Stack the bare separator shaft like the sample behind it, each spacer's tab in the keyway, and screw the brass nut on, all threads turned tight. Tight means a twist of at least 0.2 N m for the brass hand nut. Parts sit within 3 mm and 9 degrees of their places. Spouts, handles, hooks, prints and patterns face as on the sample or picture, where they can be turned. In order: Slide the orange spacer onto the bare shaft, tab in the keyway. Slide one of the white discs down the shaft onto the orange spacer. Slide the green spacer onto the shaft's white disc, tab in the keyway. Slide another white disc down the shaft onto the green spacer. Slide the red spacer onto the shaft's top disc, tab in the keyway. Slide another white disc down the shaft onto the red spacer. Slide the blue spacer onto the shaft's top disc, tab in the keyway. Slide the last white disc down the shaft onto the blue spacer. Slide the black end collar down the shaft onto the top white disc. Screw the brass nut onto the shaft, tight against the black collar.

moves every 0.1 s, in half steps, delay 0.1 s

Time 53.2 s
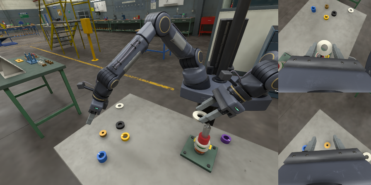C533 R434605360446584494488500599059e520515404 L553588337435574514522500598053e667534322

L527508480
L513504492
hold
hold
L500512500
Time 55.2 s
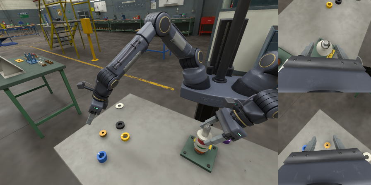C533 R434605360446584494488500599059e520515404 L557610333435574515522500597074e671545318

hold
R507502493500500500504 L516496499
R513508482500500497500 L533496494
R521518463500500493500 L560496489
R530530448501500488500 L582500485
R540546433503500482500 L600512480
R546554422503500478500 L607526478
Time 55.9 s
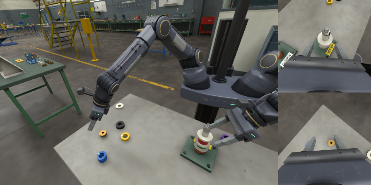C533 R437610353450587494488500599063e519519400 L569610330435574514522500598074e683545319

R545558424503500475500 L592534482
R541558429502500477500 L571536489
R531554446502500484500 L545528495
R522546459501500491500 L528518495
R511532478500500497500 L513508499
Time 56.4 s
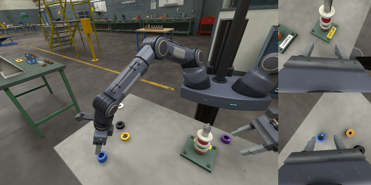C533 R448625334468595497488500599063e515537389 L590617326435574515522500598074e703552324

R504520491
R501510498
R502502501 L502500501
hold
hold
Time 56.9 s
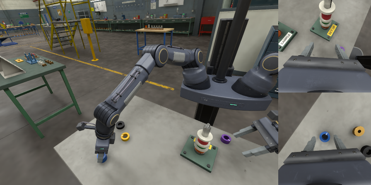C533 R449631330470595496488500599063e515542386 L591619325435574515522500597074e704553325

hold
hold
R500498503
R499498504
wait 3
R500512500
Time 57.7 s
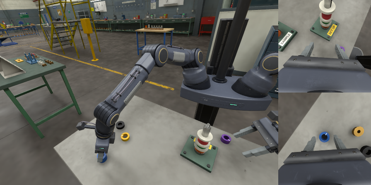C533 R449630331469595496488500599063e515542386 L591619325435574515522500597074e704553325

R498528499
R497534500
R497526500500500500471
R499518502
hold
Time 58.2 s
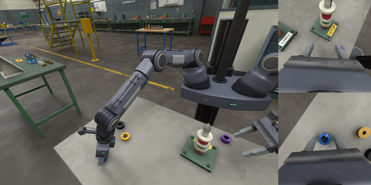C533 R448637330470595497488500599063e514547385 L591619325435574515522500598074e704553325

R502500501
hold
hold
hold
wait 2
R503484502500500500490
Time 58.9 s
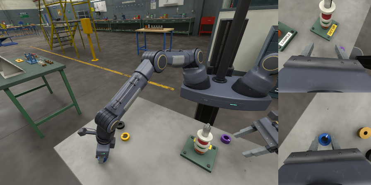C533 R448638330470595497488500599040e514548385 L591619325435574515522500597074e704553325

R509468501
R526444501500504500500
R549426503500512500500
R575416505500526500500e553410494
R593422507500540500500
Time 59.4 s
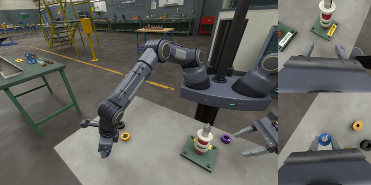C533 R455625330469595498494500600040e517537386 L591619325435574515522500597074e704553325

R600428508500552500500 L502498501
R605436508500560500500
R603444507501562498500
R606448507501562498500
R607452508501562498500
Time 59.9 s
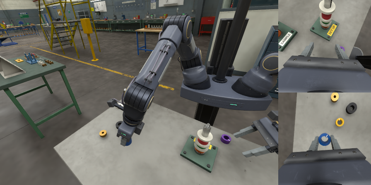C533 R482608332472595512542501591040e535518383 L591619325435574515522500597074e704553325

R612452509501562498500
R610456507501560498500
R611458506502562501500
R614460505502562501500
R614464505501560498500e553484498
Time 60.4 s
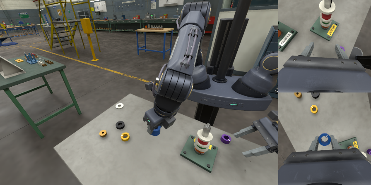C533 R511596333483595526585501553040e550509383 L591619325435574515522500597074e704553325

R614464505500562497500
R618466503501562498500
R620472504500556500500
R618478503500546500500
R604486506501530498500
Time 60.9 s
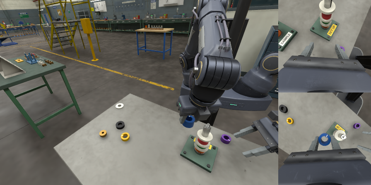C533 R542588333498595530600501503040e564504385 L591619325435574515522500597074e704553325

R586494503501516498500
R558504502500508500500
R533508502
R515506503
hold
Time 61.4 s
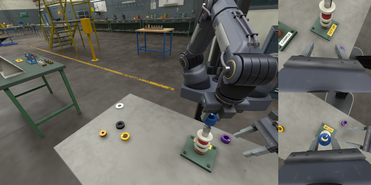C533 R559588333502595531600501491040e571501386 L592619325435574515522500597074e704553325

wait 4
R498498503
hold
hold
hold
R498512503
R498526503
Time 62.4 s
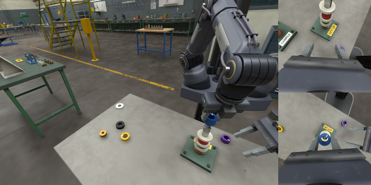C533 R559588333502595531600501491040e571501386 L592619325435574515522500597074e704553325

R499530504
R500528503498500499500
R500528503
R499528502
R499540502e507516480
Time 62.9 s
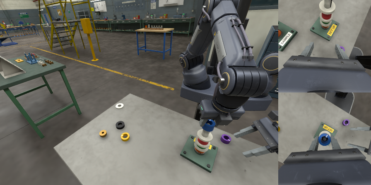C533 R559597333503595531600500491040e571503384 L592619325435574515522500598074e704553325

R499550502
R498544503
R498528503500500500519
R499514502
R499504502
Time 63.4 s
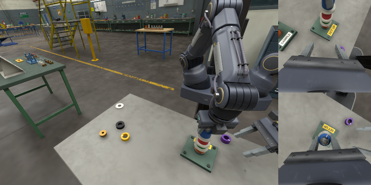C533 R559607333503595531600500492040e572507380 L592619325435574515522500598074e704553325

hold
hold
hold
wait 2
R498496489
R491494474
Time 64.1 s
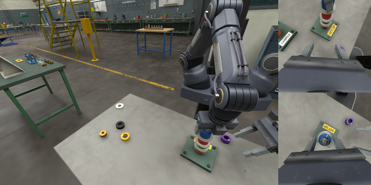C533 R559607333503595531600500492059e572507379 L592619325435574515522500597074e704553325

R476492458
R455492453
R425498471
R401502498497500500500
R387508530494502501500
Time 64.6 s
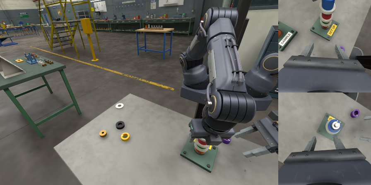C533 R547606324503595531600500491059e567514374 L592619325435574515522500598074e704553325

R383512554492502501520
R388514568490502500500e450478533
R394516577490500500500
R401518584489500502500
R403518591489502502500
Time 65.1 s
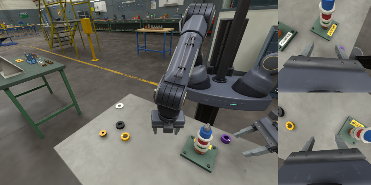C533 R518610340503597523600500490078e552510381 L592619325435574515522500597074e704553325

R408516591492502501500
R410518595492502501500
R414520596489502502500
R418520598489502502500
R420520602492502501500
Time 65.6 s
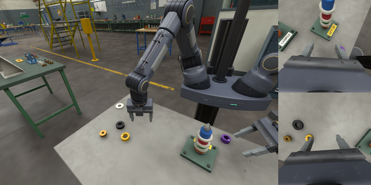C533 R494615365502599514599500489079e538506394 L591619325435574515522500597074e704553325

R424522603492502501500e456504545
R425522606490502503500
R429522607489502502500
R431524608490502500500
R434526610492502501500
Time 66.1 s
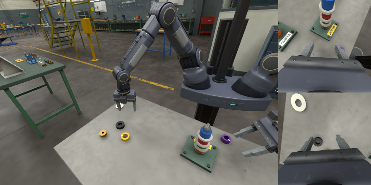C533 R474622393501600505599500487079e525506409 L591619325435574515522500597074e704553325

R438528608493500503500
R443530604494500501500
R454532588
R466532572499500502500
R480526545
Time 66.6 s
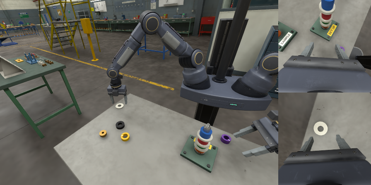C533 R459630419501600500599499486079e513513422 L591619325435574515522500597074e704553325

R493520524
R499510509
hold
hold
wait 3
R506498499
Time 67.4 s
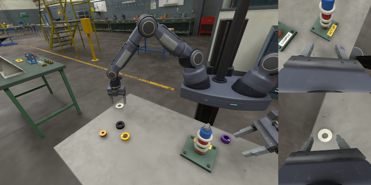C533 R457634424500600500599500486079e509517425 L591619325435574515522500597074e704553325

hold
hold
hold
R500510500
R500524500
R502530501
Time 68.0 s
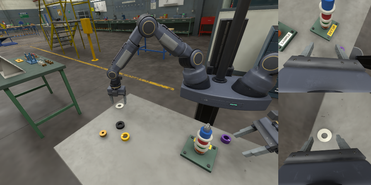C533 R457635423500600500599500486079e509517425 L591619325435574515522500597074e704553325

R500524503500502500471
R500514503
R502506501
hold
hold
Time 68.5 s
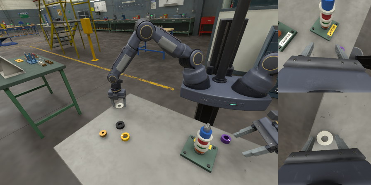C533 R457640424500600500599500486064e506521424 L591619325435574515522500598074e704553325

hold
hold
R502498501500500500493
R502498501500500500504
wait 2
R504486501
R509468494
R524446480
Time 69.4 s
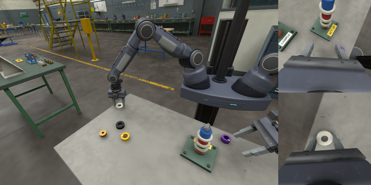C533 R457639423500600500599500486054e507520424 L591619325435575515522500597074e704553325

R543432467500498500500
R563426449e563434484
R578428435
R589432423500498500500
R591442425
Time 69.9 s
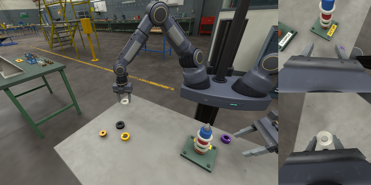C533 R472621410500600500599500487054e521505422 L591619325435574515522500597074e704553325

R593446421498498499500
R592450423500496497500
R592454423
R594456420500498500500
R594458420500498500500
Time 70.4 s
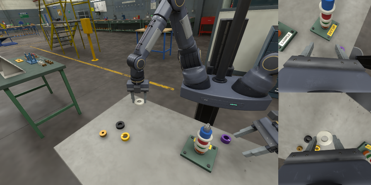C533 R496608389500600500599500489054e538493423 L591619325435574515522500597074e704553325

R595460418500496500500
R594462420
R598462418498498499500e537490480
R597466419498498499500
R596466416498496499500
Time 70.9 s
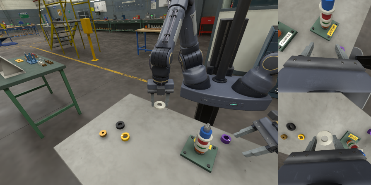C533 R521597366500600500600500492054e548489421 L591619325435574515522500597074e704553325

R595470418
R595472418500498500500
R597478419500498500500
R593482421
R578490435498498499500
